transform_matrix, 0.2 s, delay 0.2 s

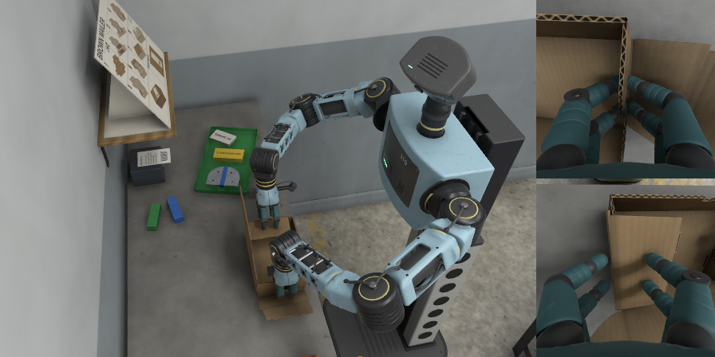R 445 -109 86, 0 18 -98, 1 98 18, 42, tips 18 -28 131, 19 30 131, -19 28 131, -19 -28 131. L 442 100 31, 0 -9 -100, -1 100 -9, 0, tips 18 6 129, 19 -6 130, -19 -4 131, -19 9 130. Base. Camera 624 830 1249, -13 -69 -72, -98 20 -1
right matrix: -1.000 0.014 0.002 0.445 0.014 0.983 0.183 -0.109 0.001 0.183 -0.983 0.086; gripper: 0.042; thumb: 0.018 -0.028 0.131; index: 0.019 0.030 0.131; middle: -0.019 0.028 0.131; ring: -0.019 -0.028 0.131
left matrix: -1.000 -0.008 -0.005 0.442 -0.008 0.996 -0.088 0.100 0.005 -0.088 -0.996 0.031; gripper: 0.000; thumb: 0.018 0.006 0.129; index: 0.019 -0.006 0.130; middle: -0.019 -0.004 0.131; ring: -0.019 0.009 0.130
base: 0.000 0.000 0.000

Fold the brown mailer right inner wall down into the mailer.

right matrix: -1.000 0.015 -0.001 0.445 0.015 1.000 0.024 -0.106 0.001 0.024 -1.000 0.065; gripper: 0.039; index: 0.019 0.027 0.131
left matrix: -1.000 -0.009 -0.016 0.442 -0.008 0.996 -0.088 0.100 0.017 -0.088 -0.996 0.029; thumb: 0.018 -0.017 0.114; index: 0.019 0.030 0.100; middle: -0.019 0.034 0.098; ring: -0.019 -0.028 0.102
